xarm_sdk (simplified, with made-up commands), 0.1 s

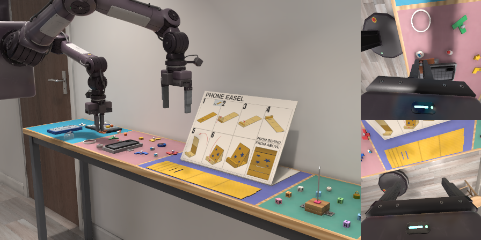R 446 -549 1059, 0 0 -100, 0 -100 0, 110. L 435 22 887, -1 1 -100, 100 -3 -1, 10. Base. Camera -321 -1596 1285, 59 78 -20, 80 -60 -1
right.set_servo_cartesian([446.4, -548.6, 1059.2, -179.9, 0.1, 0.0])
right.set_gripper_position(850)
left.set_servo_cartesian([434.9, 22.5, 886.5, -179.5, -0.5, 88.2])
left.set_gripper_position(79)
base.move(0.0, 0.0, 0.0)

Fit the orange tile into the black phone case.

right.set_servo_cartesian([446.0, -548.3, 1058.5, -179.9, 0.1, 0.0])
left.set_servo_cartesian([440.3, -22.0, 884.0, -180.1, -0.4, 86.9])
left.set_gripper_position(0)
